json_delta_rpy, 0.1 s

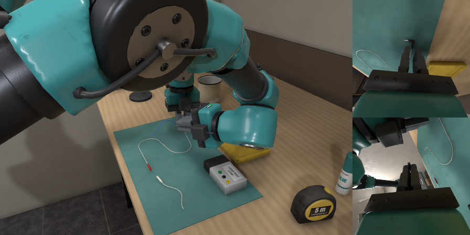R 651 -9 91, -32 91 -26, 6 -25 -97, 4. L 707 91 29, -3 -6 -100, 94 -34 -1, 12. Camera 347 -495 435, 43 75 -49, 85 -52 -5

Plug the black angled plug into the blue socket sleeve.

{"right": {"grip": 0.00}, "left": {"position": {"x": 0.5, "y": 0.3, "z": -3.6}}}
